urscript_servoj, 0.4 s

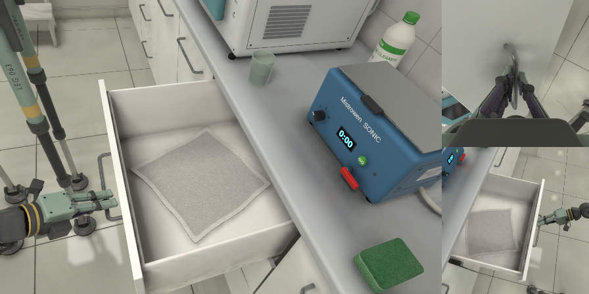R joints 55 70 -106 133 106 -42 52, 461 298 738, -31 83 -47, 0 -49 -87, 9. Torso joints 565. Camera 860 340 1380, -58 33 -75, 34 93 14
servoj([0.9594, 1.2254, -1.8482, 2.3293, 1.8472, -0.7317, 0.9093])
rq_move(236)
set_torso([0.565])

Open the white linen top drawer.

servoj([0.9938, 1.2290, -1.8504, 2.3397, 1.8621, -0.7511, 0.8861])
rq_move(254)
